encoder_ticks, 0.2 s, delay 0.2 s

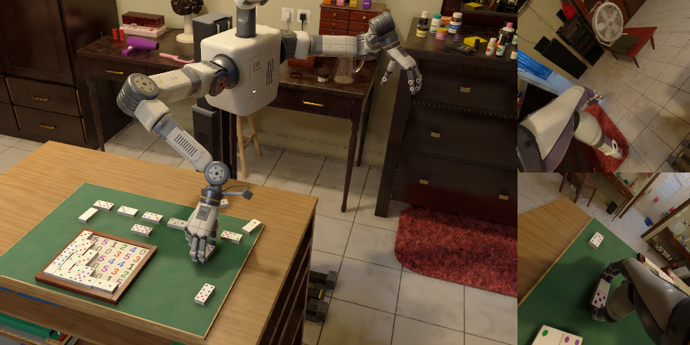R joints -9 103 -22 103 -128 63 -71, 407 -633 850, 0 -2 -100, 24 -97 2, 57, tips 15 9 124, 24 82 125, 6 82 125, -10 40 66, -22 39 59. L joints 83 46 -53 107 63 -100 49, 569 214 1110, 0 0 -100, -100 0 0, 96, tips 15 12 123, 21 -106 124, 4 -106 125, -13 -107 122, -28 -104 102. Torso joints 650. Base. Camera 1151 -1399 1814, -50 67 -55, 80 60 2
1950,3215,1795,3224,596,2763,1237,57,15,9,124,24,82,125,6,82,125,-10,40,66,-22,39,59,2995,2568,1445,3268,2763,905,2608,96,15,12,123,21,-106,124,4,-106,125,-13,-107,122,-28,-104,102,650,0,0,2048

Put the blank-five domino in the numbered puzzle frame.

1972,3249,1776,3235,628,2755,1232,41,16,23,123,23,77,125,6,77,125,-10,40,63,-21,39,57,2996,2567,1445,3268,2763,905,2609,96,15,12,123,21,-106,124,4,-106,125,-13,-107,122,-28,-104,102,650,0,0,2048
